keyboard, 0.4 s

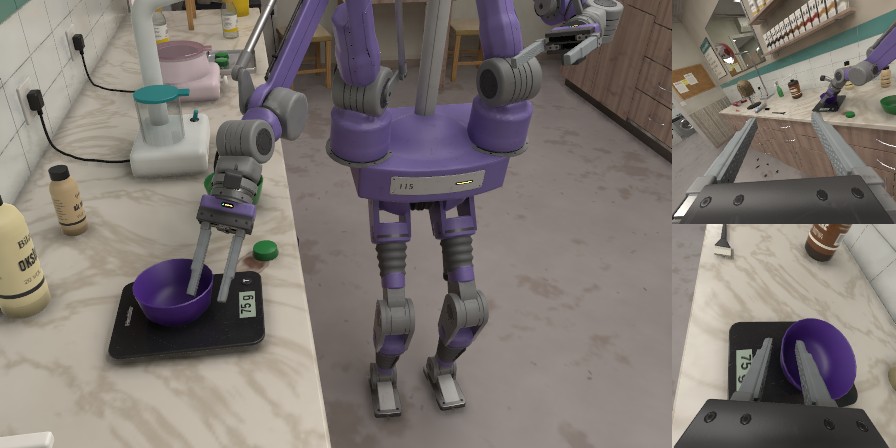R -189 556 673, -20 66 -72, -98 -20 9, 33. L 341 309 969, -65 7 -75, -72 27 65, 80. Camera 619, 0 55 84, 100 0 0

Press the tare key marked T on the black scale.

R> s1 z9
